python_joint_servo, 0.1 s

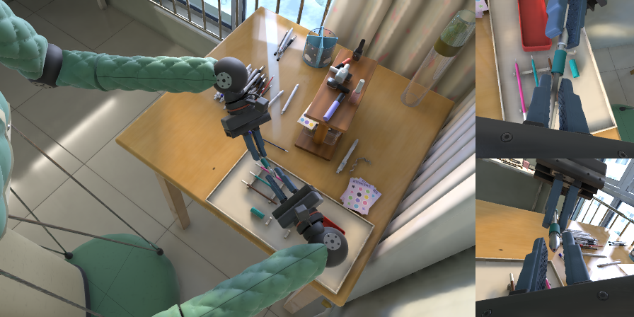R joints 8 6 -13 82 97 -93 55, 624 7 903, -26 97 -2, 80 23 56, 18. L joints 2 23 -23 111 56 -71 131, 605 77 904, 18 -68 -71, -97 -25 0, 11. Torso joints 933. Base. Camera 417 -333 1682, 15 46 -87, 96 -28 2
right.servo_j([0.147, 0.113, -0.232, 1.439, 1.690, -1.619, 0.956])
right.gripper.move(0.018)
left.servo_j([0.033, 0.410, -0.395, 1.936, 0.969, -1.235, 2.293])
left.gripper.move(0.011)
torso.move(0.933)
base.move(0.000, 0.000, 0.000)

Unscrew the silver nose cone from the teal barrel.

right.servo_j([0.145, 0.126, -0.248, 1.445, 1.707, -1.597, 1.420])
left.gripper.move(0.000)
